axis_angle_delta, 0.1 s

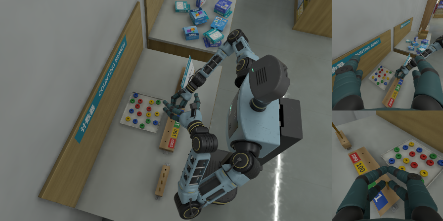R 401 -167 129, 52 59 -62, 75 -66 0, 0, tips 19 -6 131, 19 7 130, -19 9 131, -19 -12 131. L 359 58 575, 47 -82 -33, -88 -48 -7, 112, tips 19 66 131, 19 -66 131, -19 -66 131, -19 66 131. Base. Camera 353 531 1399, 6 -46 -89, -98 -19 3

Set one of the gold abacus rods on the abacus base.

right position: 0.0 -0.1 0.2; gripper: 0.1; thumb: 0.0 -0.3 0.0; index: 0.0 0.1 0.0; middle: 0.0 -0.1 0.0; ring: 0.0 0.2 -0.2
left rotation: -0.72 -0.69 -0.07 0.1
